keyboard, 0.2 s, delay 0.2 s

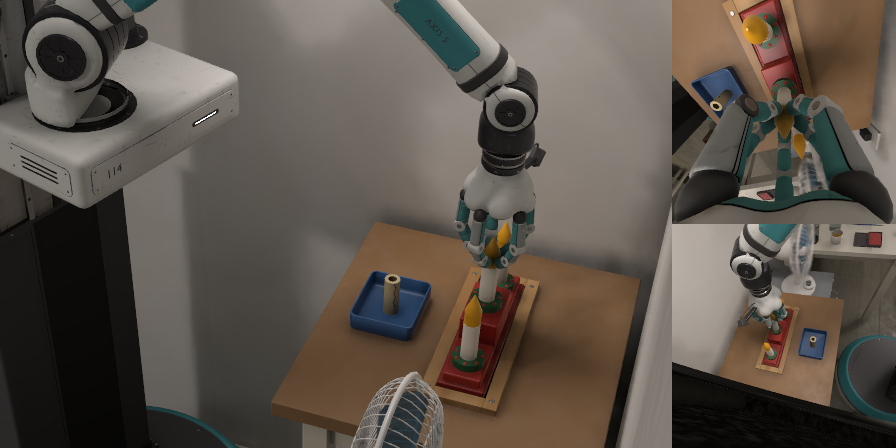R 242 961 1297, 0 100 0, -5 0 -100, 19, tips 0 -17 146, 17 -6 146, 11 14 146, -10 15 146, -17 -5 146. Camera 1125, 1 58 82, 100 -2 0

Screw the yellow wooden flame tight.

> e16 x15 middle -2 0 -1 ring -1 -1 -1 little 1 0 -1
